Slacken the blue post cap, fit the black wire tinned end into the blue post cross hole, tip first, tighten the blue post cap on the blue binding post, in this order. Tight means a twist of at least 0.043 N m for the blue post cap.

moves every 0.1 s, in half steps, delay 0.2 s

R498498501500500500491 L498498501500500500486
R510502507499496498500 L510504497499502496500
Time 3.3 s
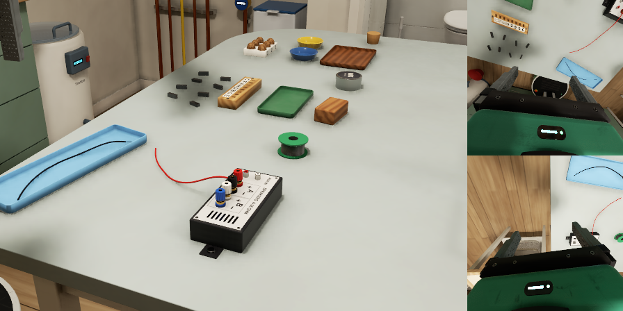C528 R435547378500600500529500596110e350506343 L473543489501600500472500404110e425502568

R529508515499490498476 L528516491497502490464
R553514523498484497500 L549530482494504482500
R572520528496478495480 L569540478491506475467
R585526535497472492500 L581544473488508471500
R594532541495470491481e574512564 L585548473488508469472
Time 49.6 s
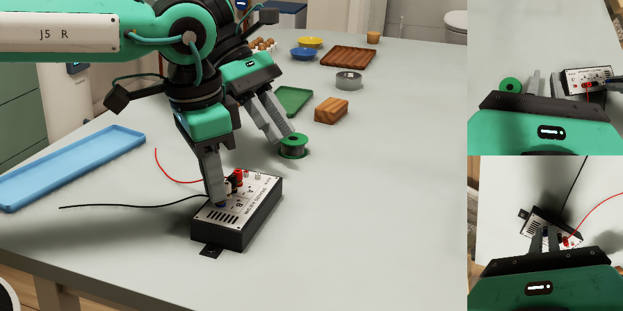C528 R493595401517599499470507595012e391535387 L518590436555571455437500422022e433537536

R497498502499500498510
R497498502499500498507
hold
hold
R497486500
R496464498
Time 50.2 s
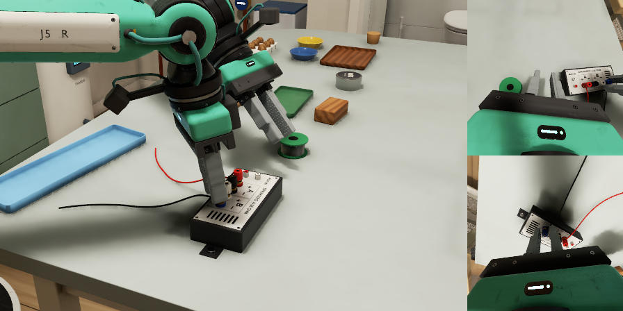C528 R493595402517598498470507595019e391535387 L518590437555571455437500422022e433537536

R496444498500500500505
R496436501
R497448502
R497472502
hold
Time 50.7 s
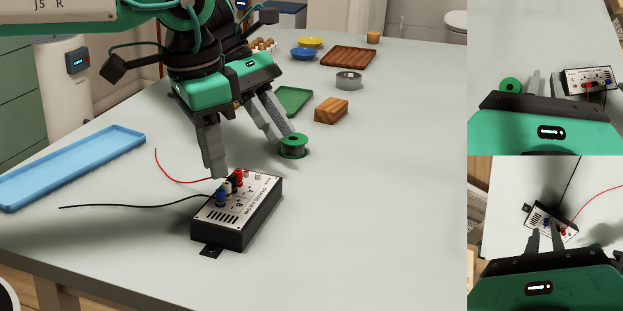C528 R493586402517598498470507595024e391530386 L518590436555571455437500422022e433537536

hold
hold
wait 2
R484488492500500500503 L495484516500500500503
R471476485500500500508 L493468533500500500509
R455462477e475474448 L489452551
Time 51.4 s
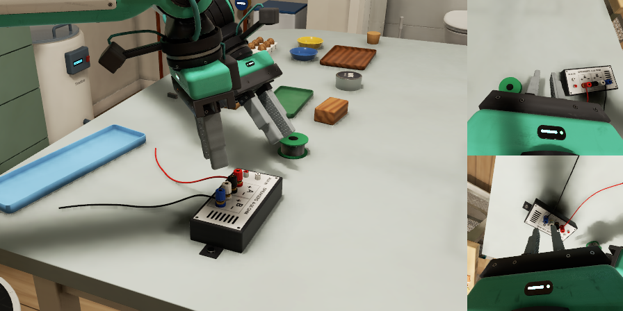C528 R493583402517598498470507595024e391529387 L518590436555571455437500422022e433537536

R446456476500500500505 L484444558500500500506
R444454470 L486440564
R444454470500500500503 L486440564501500502503
R449458473 L488446557
R459468479 L490456546500502500500
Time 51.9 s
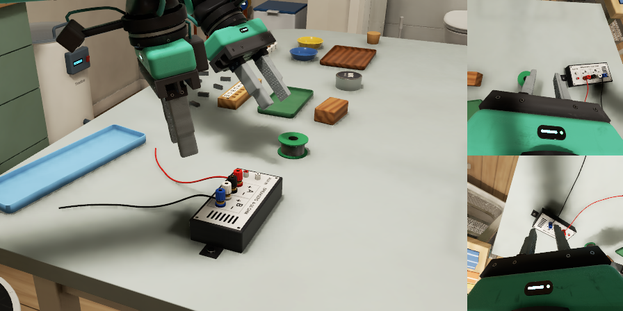C528 R484575397517598498470507595037e383522372 L516580447555570455437500422037e433530551

R476480488 L495476526
L497490510
hold
hold
hold
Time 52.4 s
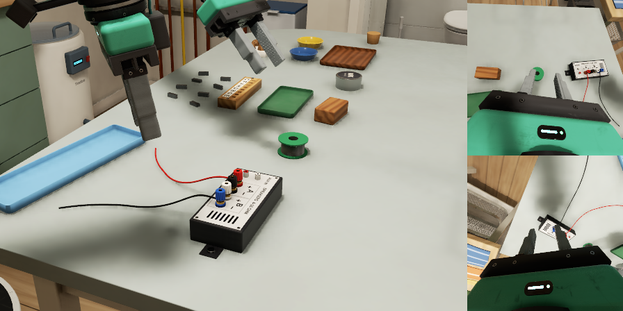C528 R474568392518598498470507595040e376519363 L514570459555571455437500423040e431525561

hold
hold
hold
hold
hold
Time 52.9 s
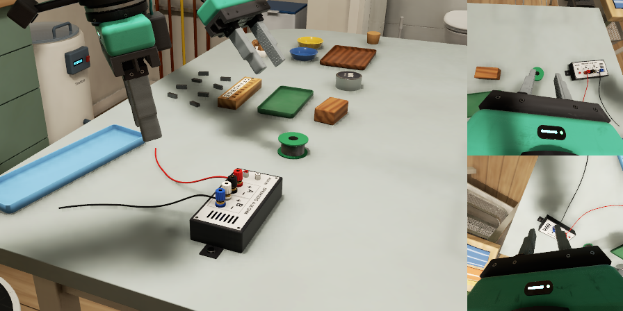C528 R474568391517598498470507595040e376519363 L514570459555571455437500423040e431525561

hold
hold
hold
hold
hold
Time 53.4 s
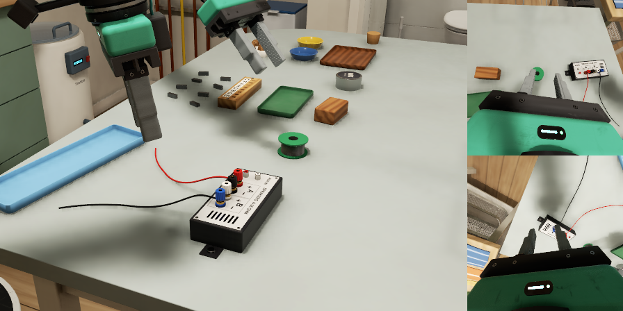C528 R474568391517598498470507595040e376519363 L514570459555571455437500423040e431525561

done
